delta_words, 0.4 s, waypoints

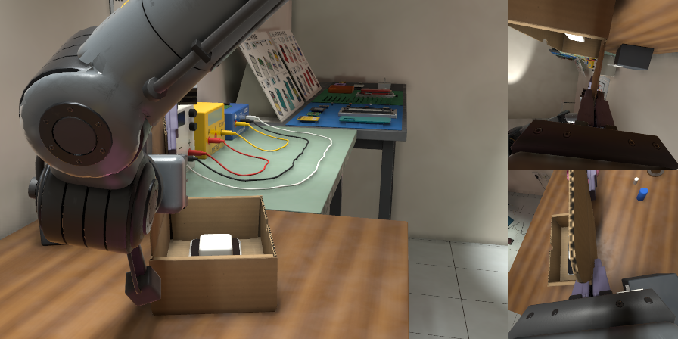R -120 165 745, 9 81 -58, -99 0 -15, 8. L -111 160 587, -1 18 98, -100 -1 -1, 8. Base. Camera 312, 0 26 97, 100 0 0

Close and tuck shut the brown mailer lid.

R right 0 open 16 L left 1 tipaway 0 close 7 B500500500
